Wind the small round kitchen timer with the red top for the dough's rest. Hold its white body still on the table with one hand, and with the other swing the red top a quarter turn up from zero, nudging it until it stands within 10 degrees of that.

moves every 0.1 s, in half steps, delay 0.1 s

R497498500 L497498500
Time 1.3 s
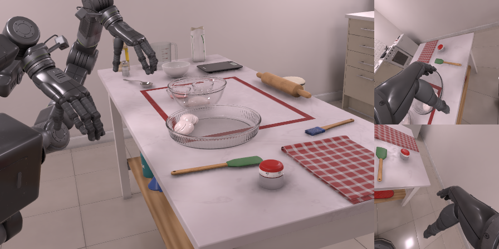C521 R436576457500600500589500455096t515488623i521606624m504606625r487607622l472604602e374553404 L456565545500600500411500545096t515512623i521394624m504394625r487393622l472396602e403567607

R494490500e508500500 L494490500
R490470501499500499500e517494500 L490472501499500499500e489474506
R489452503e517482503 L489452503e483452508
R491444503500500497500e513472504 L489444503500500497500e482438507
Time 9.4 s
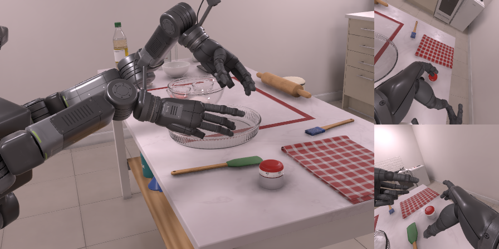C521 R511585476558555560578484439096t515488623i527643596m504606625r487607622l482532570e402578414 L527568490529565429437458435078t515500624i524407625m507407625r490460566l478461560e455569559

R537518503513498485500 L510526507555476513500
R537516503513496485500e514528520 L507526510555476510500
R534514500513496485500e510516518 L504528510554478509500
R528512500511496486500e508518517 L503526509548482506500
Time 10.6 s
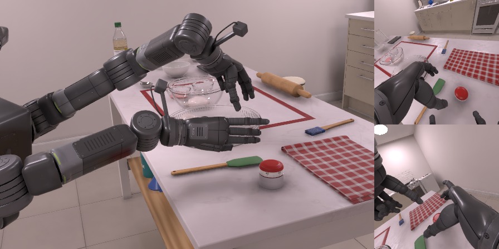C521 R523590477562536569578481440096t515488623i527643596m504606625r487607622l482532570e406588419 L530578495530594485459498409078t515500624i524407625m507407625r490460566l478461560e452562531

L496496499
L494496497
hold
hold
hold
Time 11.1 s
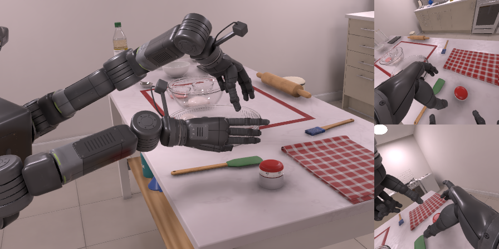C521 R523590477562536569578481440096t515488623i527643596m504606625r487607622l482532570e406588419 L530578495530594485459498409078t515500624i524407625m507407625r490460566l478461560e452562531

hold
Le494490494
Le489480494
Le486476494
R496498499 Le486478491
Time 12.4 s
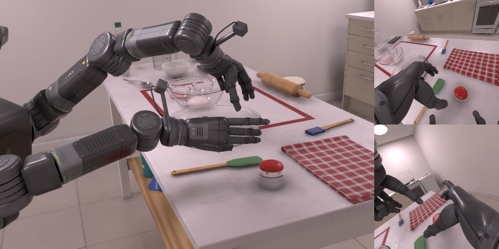C521 R523590477562536569578481440096t515488623i527643596m504606625r487607622l482532570e406588419 L530578495531594484459498409078t515500624i524407625m507407625r490460566l478461560e443550528

hold
R497500500 L497500500
R499512499e506524500 L499512499e516524502
R500532497501500501500e513550493 L500532497501500501500e532552510
R503552494e518572485 L503554497e547578519
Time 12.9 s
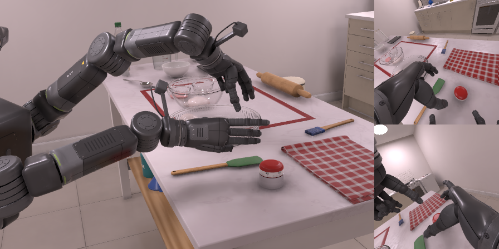C521 R523590477563536569578480440096t515488623i527643596m504606625r487607622l482532570e406589419 L530579495531594484459498409078t515500624i524407625m507407625r490460566l478461560e444551528

R504562496e520582480 L504562496501500501500e551590523
R500558497e520582480 L500558497e548590523
R496548501501500499500e518574482 L496550499500500500500e542584517
R494540500e518568482 L494542500e538580510
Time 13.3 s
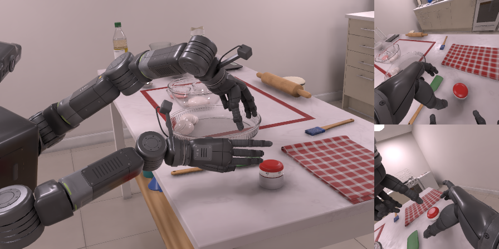C521 R524604476562537569578482440096t515488623i527643596m504606625r487607622l482532570e410605415 L532592494529595485459499409078t515500624i524407625m507407625r490460566l478461560e454567533

R494538500e520564483 L494538500e535578504
R496538499e520566483 L496540499e535580502
R497536500e521564485 L497538500e533574502
R496534501e521564485 L496534501e524558504
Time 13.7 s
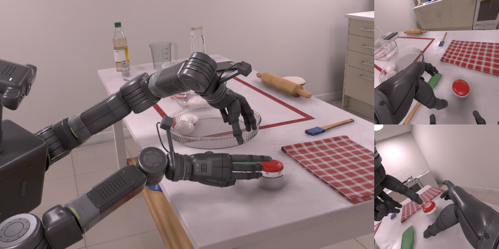C521 R524613476562536569578482439096t515488623i527643596m504606625r487607622l482532570e414618411 L531601494529595485459499409078t515500624i524407625m507407625r490460566l478461560e461583536

R493526501e521560485 L491524503e513540507
R491512503500500497500e523550486 L489510503500500497500e504526504
R489494503e516530493 L487494504
R491488503499500499500 L491490503499500499500
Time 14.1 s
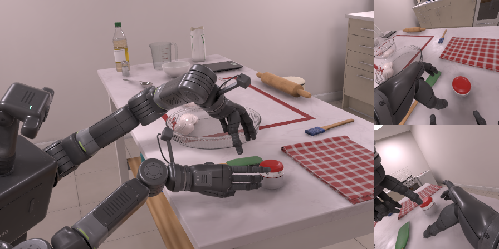C521 R524619477563536569578482440096t515488623i527643596m504606625r487607622l482532570e418630408 L531607495530594485459499409078t515500624i524407625m507407625r490460566l478461560e464592538

hold
hold
hold
hold
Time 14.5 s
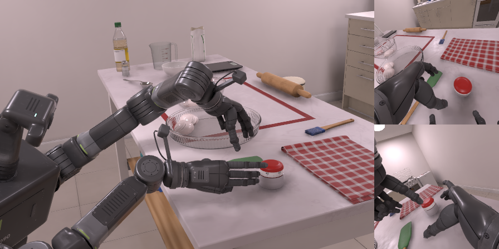C521 R522617477563536569577480440096t515488623i527643596m504606625r487607622l482532570e419630408 L529605495531594484459498409078t515500624i524407625m507407625r490460566l478461560e463591539

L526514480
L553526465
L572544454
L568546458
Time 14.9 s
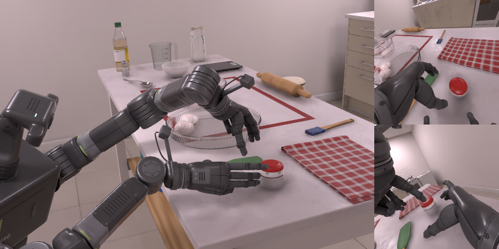C521 R523617477563536569577481440096t515488623i527643596m504606625r487607622l482532570e419631408 L535608492530594484459498409078t515500624i524407625m507407625r490460566l478461560e464593533

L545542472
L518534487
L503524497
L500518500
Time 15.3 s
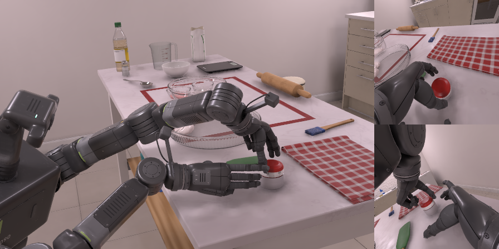C521 R523618477563536569577481440096t515488623i527643596m504606625r487607622l482532570e419631408 L545617486530594485459498409078t515500624i524407625m507407625r490460566l478461560e465599521

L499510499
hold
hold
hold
